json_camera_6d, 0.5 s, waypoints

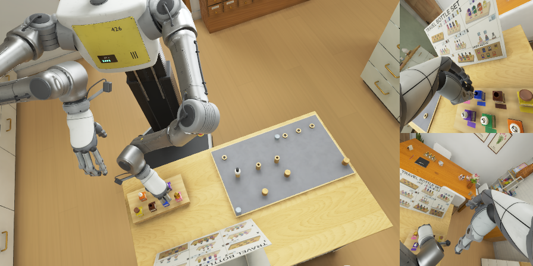R -280 56 833, 13 50 86, 5 86 -50, 104, tips 9 -10 133, 25 112 135, 7 113 135, -11 113 131. L -159 264 1180, 13 50 86, -76 -50 41, 16, tips 16 -33 135, 26 -65 136, 7 -66 135, -11 -47 60. Base. Camera 1253, -13 -50 -86
{"right": {"position": [-0.280, 0.056, 0.833], "rotation": [0.990, -0.112, -0.085, 0.054, 0.862, -0.505], "gripper": 0.104, "thumb": [0.009, -0.010, 0.133], "index": [0.025, 0.112, 0.135], "middle": [0.007, 0.113, 0.135], "ring": [-0.011, 0.113, 0.131]}, "left": {"position": [-0.159, 0.264, 1.180], "rotation": [-0.633, 0.707, -0.314, -0.762, -0.501, 0.410], "gripper": 0.016, "thumb": [0.016, -0.033, 0.135], "index": [0.026, -0.065, 0.136], "middle": [0.007, -0.066, 0.135], "ring": [-0.011, -0.047, 0.060]}, "base": [0.000, 0.000, 0.000]}

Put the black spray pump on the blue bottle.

{"right": {"position": [-0.280, 0.056, 0.833], "rotation": [0.990, -0.111, -0.085, 0.054, 0.862, -0.504], "gripper": 0.104, "thumb": [0.009, -0.010, 0.133], "index": [0.025, 0.112, 0.135], "middle": [0.007, 0.113, 0.135], "ring": [-0.011, 0.113, 0.131]}, "left": {"position": [-0.157, 0.270, 1.191], "rotation": [-0.634, 0.707, -0.315, -0.762, -0.501, 0.410], "gripper": 0.001, "thumb": [0.016, -0.051, 0.129], "index": [0.023, -0.052, 0.132], "middle": [0.006, -0.059, 0.133], "ring": [-0.011, -0.047, 0.060]}, "base": [0.000, 0.000, 0.000]}
